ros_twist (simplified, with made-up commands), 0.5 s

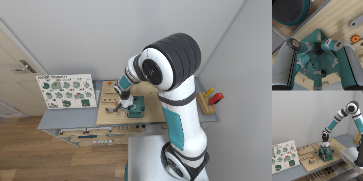R 409 226 163, 2 -7 -100, 100 -6 2, 37, tips 0 -26 146, 25 -8 146, 16 21 147, -15 22 146, -25 -8 147. Base. Camera 15 185 905, 59 -3 -81, -5 -100 0

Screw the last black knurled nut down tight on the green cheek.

twist: {linear: {x: 0.001, y: 0.000, z: 0.000}, angular: {x: -0.03, y: 0.12, z: 1.99}}
gripper: {position: 0.037}
thumb: {thumb_x: 0.000, thumb_y: 0.000, thumb_z: 0.000}
index: {index_x: 0.000, index_y: 0.000, index_z: 0.000}
middle: {middle_x: 0.000, middle_y: 0.000, middle_z: 0.000}
ring: {ring_x: 0.000, ring_y: 0.000, ring_z: 0.000}
little: {little_x: 0.000, little_y: 0.000, little_z: 0.000}
cmd_vel: {linear: {x: 0.000, y: 0.000}, angular: {z: 0.000}}
